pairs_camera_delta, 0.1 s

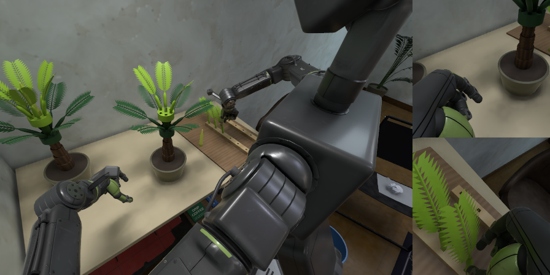R 95 -86 1088, -23 76 61, 53 -44 73, 12, tips 15 27 124, 15 67 126, 6 43 74, -10 40 66, -22 40 59. L -243 155 606, 37 53 76, 42 63 -65, 40, tips 15 -9 124, 15 -85 125, 7 -43 74, -10 -40 66, -21 -39 59. Base. Camera 745, 9 -75 -66

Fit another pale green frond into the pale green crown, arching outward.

R: position x=-5 y=+13 z=+9 rotation rx=+0.1 ry=-0.3 rz=+0.4 grip=+1 thumb thumb_x=+0 thumb_y=+0 thumb_z=+0 index index_x=+0 index_y=+0 index_z=+0 middle middle_x=+0 middle_y=+0 middle_z=+0 ring ring_x=+0 ring_y=+0 ring_z=+0 little little_x=+0 little_y=+0 little_z=-1 | L: position x=+0 y=+0 z=+0 grip=+1 thumb thumb_x=+0 thumb_y=+1 thumb_z=+0 index index_x=+0 index_y=+0 index_z=+0 middle middle_x=+0 middle_y=+0 middle_z=+0 ring ring_x=+0 ring_y=+0 ring_z=+0 little little_x=+0 little_y=+0 little_z=+0 | base forward=+0 left=+0 turn_left=+0.0
